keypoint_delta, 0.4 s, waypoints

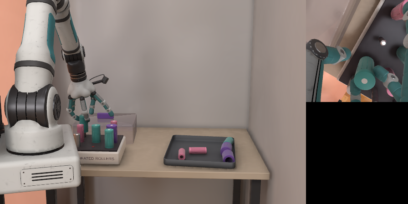R -255 416 1651, 13 97 22, -47 25 -85, 47, tips 0 -28 145, 94 -30 143, 21 25 146, -22 26 146, -93 -30 143. Base. Camera 554, 0 22 98, 100 0 0

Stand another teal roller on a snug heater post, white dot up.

R499520499496503490508497514t500500500i500500500m496499499r504499499l500500499 B500500500
